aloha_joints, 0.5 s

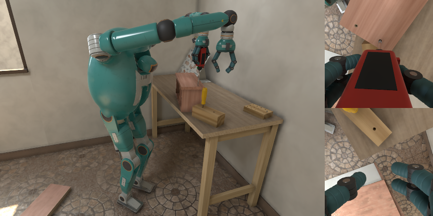R joints 113 13 -76 33 101 -98 22, 562 38 1093, 2 1 -100, 93 37 2, 30, tips 0 -24 146, 12 23 147, -12 23 147. L joints 109 72 -82 111 -67 88 119, 403 191 1090, -1 -3 -100, 54 84 -4, 34, tips 0 25 143, 12 -27 146, -12 -26 146. Torso joints 484. Base. Camera 713 -1000 1325, -39 83 -41, 90 43 1
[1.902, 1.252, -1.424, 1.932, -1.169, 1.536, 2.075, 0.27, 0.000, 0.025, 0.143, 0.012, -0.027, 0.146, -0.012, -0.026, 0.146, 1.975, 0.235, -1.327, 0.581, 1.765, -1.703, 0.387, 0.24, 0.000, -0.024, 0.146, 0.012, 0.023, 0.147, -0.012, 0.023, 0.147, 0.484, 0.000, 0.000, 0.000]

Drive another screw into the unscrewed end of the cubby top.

[1.884, 1.253, -1.434, 1.948, -1.185, 1.516, 2.072, 0.16, 0.000, -0.019, 0.117, 0.012, 0.012, 0.129, -0.012, 0.012, 0.129, 1.985, 0.235, -1.326, 0.576, 1.764, -1.706, 0.385, 0.24, 0.000, -0.025, 0.145, 0.012, 0.024, 0.146, -0.012, 0.024, 0.146, 0.483, 0.000, 0.000, 0.000]
